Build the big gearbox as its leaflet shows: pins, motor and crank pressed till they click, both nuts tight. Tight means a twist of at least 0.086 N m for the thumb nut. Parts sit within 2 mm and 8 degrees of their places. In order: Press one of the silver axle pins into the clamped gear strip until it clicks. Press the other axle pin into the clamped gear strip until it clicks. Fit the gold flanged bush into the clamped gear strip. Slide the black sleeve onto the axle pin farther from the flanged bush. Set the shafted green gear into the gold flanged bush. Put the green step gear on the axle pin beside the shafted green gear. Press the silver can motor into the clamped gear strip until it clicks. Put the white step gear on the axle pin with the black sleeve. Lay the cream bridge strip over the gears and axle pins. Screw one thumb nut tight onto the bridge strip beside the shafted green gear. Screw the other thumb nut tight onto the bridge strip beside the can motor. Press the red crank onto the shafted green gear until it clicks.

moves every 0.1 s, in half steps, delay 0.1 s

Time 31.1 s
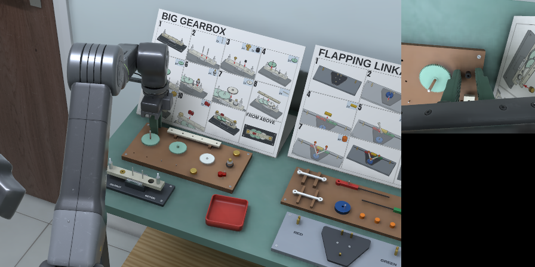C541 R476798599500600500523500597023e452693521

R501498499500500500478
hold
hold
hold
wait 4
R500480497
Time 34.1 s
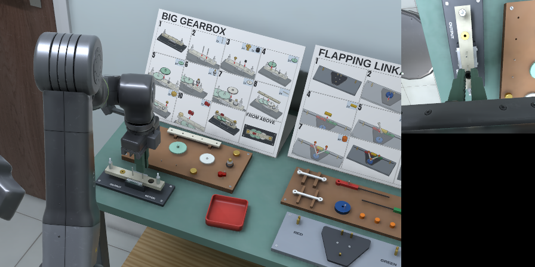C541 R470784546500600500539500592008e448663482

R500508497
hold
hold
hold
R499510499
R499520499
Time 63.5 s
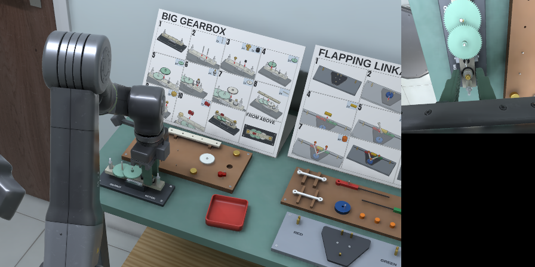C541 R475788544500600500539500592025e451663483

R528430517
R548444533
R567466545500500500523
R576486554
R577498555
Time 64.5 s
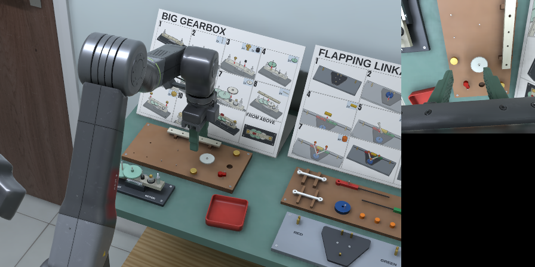C541 R507782567500600500539500592048e467677501

R510542507
R501522499
hold
hold
hold
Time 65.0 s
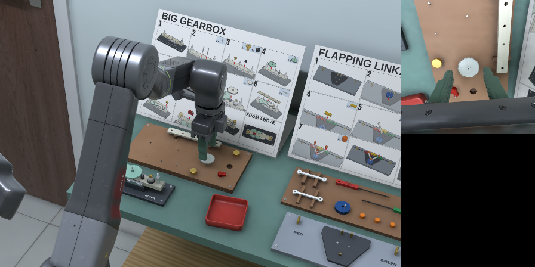C541 R510790569500600500539500592048e469679504

hold
R500518500
R500536500
R499534499
R499518499
R499508499
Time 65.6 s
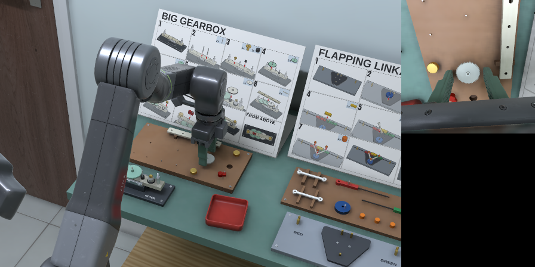C541 R510796569500600500539500592048e470682506

R499504499
hold
hold
R501498499500500500460
R501498499500500500460
R499500499500500500460
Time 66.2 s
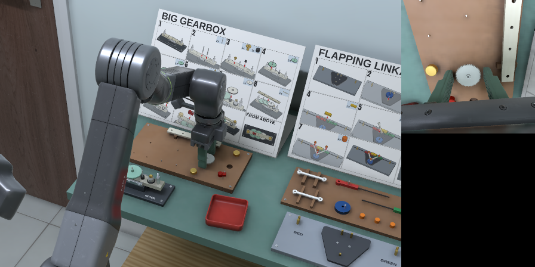C541 R510797569500600500539500592048e470682507

hold
hold
R501498499500500500490
R501498499500500500490
R499498499500500500490
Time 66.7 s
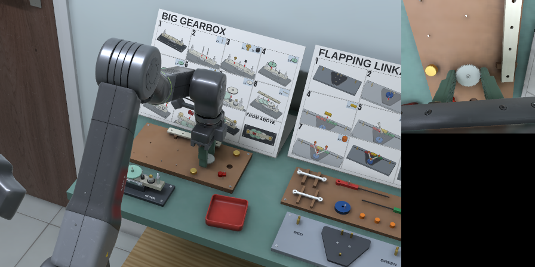C541 R510797569500600500539500592039e470682507

hold
hold
hold
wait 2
R498478496
R493458493500498500500
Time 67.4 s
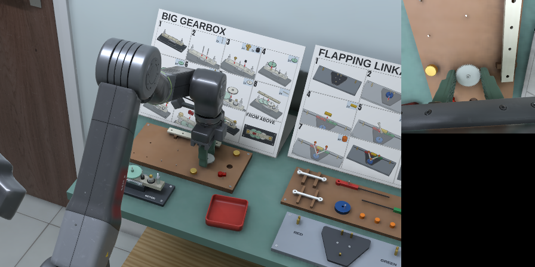C541 R510796569500600500539500592039e469682506

R470444483500494500500
R445442468500490500500
R426450456500486500500
R416466452500484500500
R412480451500482500500
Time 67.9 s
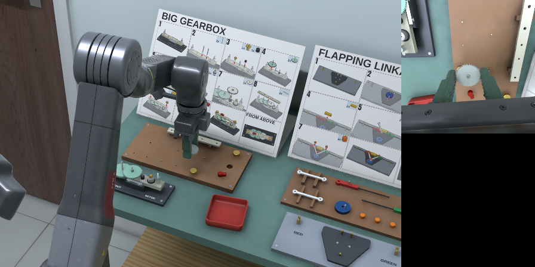C541 R497783562500600500531500595039e462672496

R412486448500482500500
R412494448499482501500
R417500451499484501500
R438508464499488501500
R459512476500492500500
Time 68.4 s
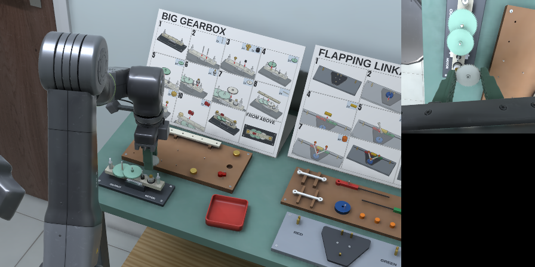C541 R472782548500600500514500599039e449663481

R481510488
R494502495
hold
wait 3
R500502500
R499506499
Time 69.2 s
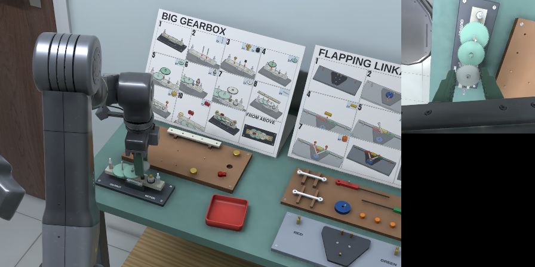C541 R470783546500600500513500599039e448662481

R499508499
R501508499501498501500
R501506499
hold
hold
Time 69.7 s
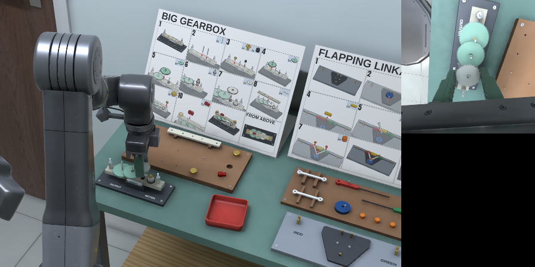C541 R470784546500600501512499599039e448663482

R499500499
R500496497
R500496497
hold
R499502499
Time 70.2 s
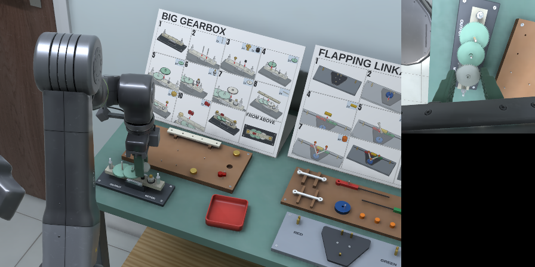C541 R470784546500600501512500599039e448663481

R499506499
hold
R500504497
hold
hold
R500500497
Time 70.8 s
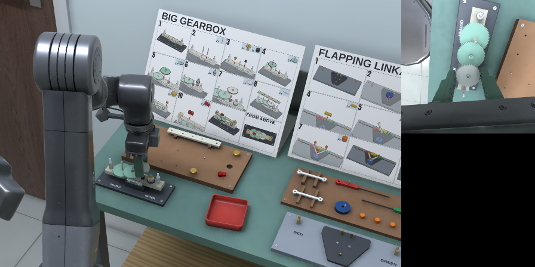C541 R469784546500600501512499599039e448663481

R500496497
hold
hold
R501502499
R501506499
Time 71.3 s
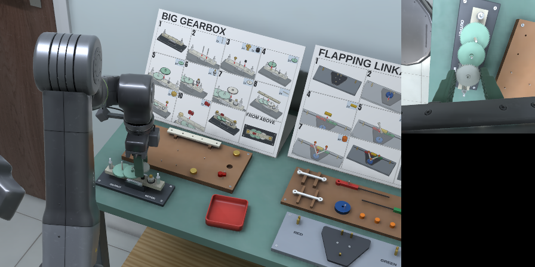C541 R470784546500600501512500599039e448663481

hold
hold
R499500499
R499494499
hold
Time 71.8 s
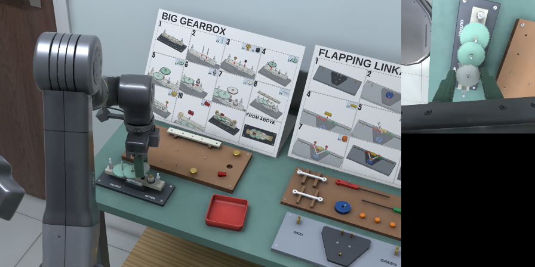C541 R470784546500600500512500599039e448663481

R500500497
R500504497
R500506497
hold
hold
